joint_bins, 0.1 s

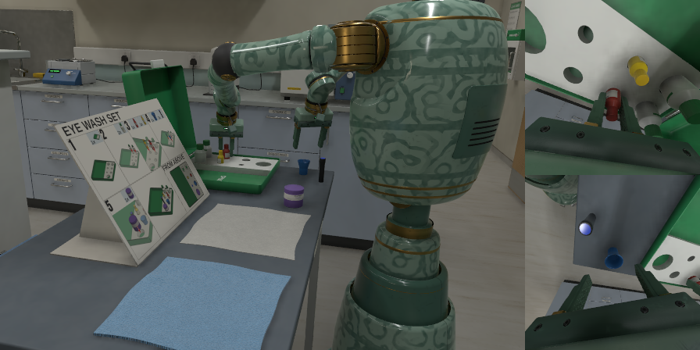R joints 96 -5 -111 102 -137 97 -78, 366 56 927, 27 -10 -96, 34 94 0, 77. L joints 88 33 -111 70 105 -56 20, 603 217 867, 24 -15 -96, 56 83 1, 24. Torso joints 357. Base. Camera -638 1033 1249, 75 -59 -30, -61 -79 3

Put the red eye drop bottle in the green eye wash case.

128 128 128 128 128 128 128 178 127 127 128 126 128 129 127 43 128 128 128 128
